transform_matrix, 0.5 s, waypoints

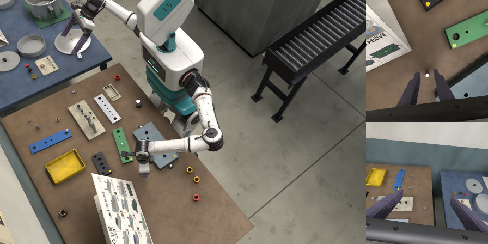R 445 -281 384, 68 -7 -73, -10 -99 0, 128. L 440 359 44, 0 0 -100, -49 -87 0, 36. Base. Camera 693 858 1453, -35 -38 -86, -80 59 7
right matrix: 0.729 -0.104 0.677 0.445 -0.074 -0.995 -0.073 -0.281 0.681 0.003 -0.733 0.384; gripper: 0.128
left matrix: 0.870 -0.492 0.004 0.440 -0.492 -0.870 0.001 0.359 0.002 -0.003 -1.000 0.044; gripper: 0.036
base: 0.000 0.000 0.000

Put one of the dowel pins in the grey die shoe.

right matrix: 0.729 -0.104 0.677 0.445 -0.074 -0.995 -0.073 -0.281 0.681 0.003 -0.732 0.384
left matrix: 0.870 -0.492 0.004 0.440 -0.492 -0.870 0.001 0.359 0.002 -0.003 -1.000 0.038; gripper: 0.000
